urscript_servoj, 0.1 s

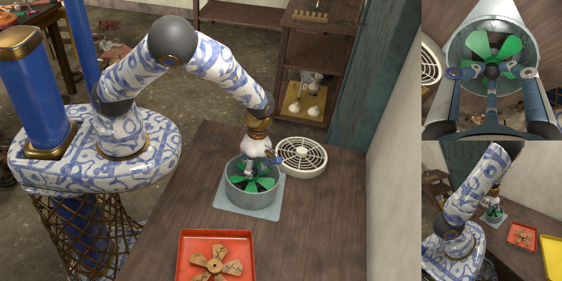R joints 39 42 48 119 -49 40 -149, 460 2 95, 1 1 -100, -98 -18 -1, 28, tips 0 -21 147, 19 11 147, -20 12 147. Torso joints 580. Base. Camera 404 -755 879, -8 74 -66, 99 10 0
servoj([0.6859, 0.7318, 0.8402, 2.0790, -0.8517, 0.7042, -2.6050])
rq_move(204)
set_thumb([0.000, -0.021, 0.147])
set_index([0.019, 0.011, 0.147])
set_middle([-0.020, 0.012, 0.147])
set_torso([0.580])
set_base([0.000, 0.000, 0.0000])

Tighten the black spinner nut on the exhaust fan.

servoj([0.6641, 0.7244, 0.8107, 2.0816, -0.8390, 0.6846, -2.5181])
rq_move(235)
set_thumb([0.000, -0.010, 0.141])
set_index([0.005, 0.003, 0.139])
set_middle([-0.005, 0.003, 0.139])
